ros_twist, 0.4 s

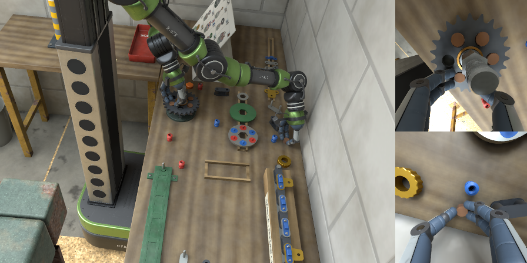R 644 -77 840, 0 0 -100, -46 89 0, 13, tips 0 -16 145, 12 13 146, -12 15 147. L 193 -11 893, 0 0 -100, 83 -56 0, 21, tips 0 19 145, 12 -19 147, -12 -18 146. Base. Camera 341 -1113 1894, -2 69 -72, 99 12 8

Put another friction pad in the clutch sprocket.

right_twist: {linear: {x: -0.046, y: 0.007, z: 0.098}, angular: {x: 0.00, y: 0.00, z: 0.15}}
right_gripper: {position: 0.000}
right_thumb: {thumb_x: 0.000, thumb_y: 0.000, thumb_z: 0.000}
right_index: {index_x: 0.000, index_y: -0.002, index_z: -0.001}
right_middle: {middle_x: 0.000, middle_y: 0.000, middle_z: 0.000}
left_twist: {linear: {x: -0.003, y: 0.005, z: 0.115}, angular: {x: 0.00, y: 0.00, z: 0.03}}
left_gripper: {position: 0.021}
left_thumb: {thumb_x: 0.000, thumb_y: 0.000, thumb_z: 0.000}
left_index: {index_x: 0.000, index_y: 0.000, index_z: 0.000}
left_middle: {middle_x: 0.000, middle_y: 0.000, middle_z: 0.000}
cmd_vel: {linear: {x: 0.000, y: 0.000}, angular: {z: 0.000}}
